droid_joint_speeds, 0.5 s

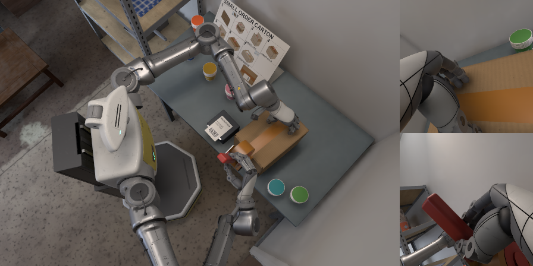R joints 87 98 -111 138 49 52 90, 419 -171 392, -39 92 -7, 76 37 53, 17, tips 15 32 133, 25 66 136, 7 64 135, -11 60 129. L joints 83 38 -68 104 62 -66 51, 673 -47 219, 0 -3 -100, -80 59 -2, 77, tips 11 -4 134, 25 -98 135, 7 -97 135, -11 -98 131. Torso joints 650. Base. Camera 336 -388 1374, 0 32 -95, 97 -21 -7

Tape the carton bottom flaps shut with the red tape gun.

[0.02, -0.01, 0.01, 0.00, 0.03, 0.13, -0.17, 0.98, 0.000, 0.001, 0.002, 0.000, 0.000, 0.000, 0.000, 0.000, 0.000, 0.000, 0.002, 0.000, 0.00, 0.00, 0.00, 0.00, 0.00, 0.00, 0.00, 0.29, 0.000, 0.000, 0.000, 0.000, 0.000, 0.000, -0.002, 0.000, 0.000, 0.000, 0.000, 0.000, 0.000, 0.000, 0.000, 0.000]
